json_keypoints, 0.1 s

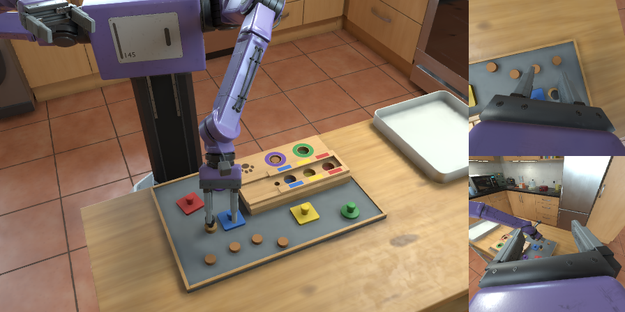R 435 -124 480, 74 65 -15, 67 -72 18, 94. L 689 159 104, 55 -8 -83, -15 -99 0, 48. Camera 1353 145 901, -74 6 -67, 12 99 -4
{"right": {"points": [346.0, -202.7, 498.0, 396.6, -83.3, 469.4, 473.2, -165.1, 490.4]}, "left": {"points": [623.5, 168.9, 203.6, 684.5, 125.5, 103.8, 694.5, 192.8, 103.8]}}

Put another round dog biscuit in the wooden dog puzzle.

{"right": {"points": [345.8, -202.7, 498.0, 396.4, -83.2, 469.5, 473.0, -165.0, 490.5]}, "left": {"points": [670.3, 137.1, 185.8, 732.6, 93.4, 87.0, 742.5, 160.7, 86.9]}}
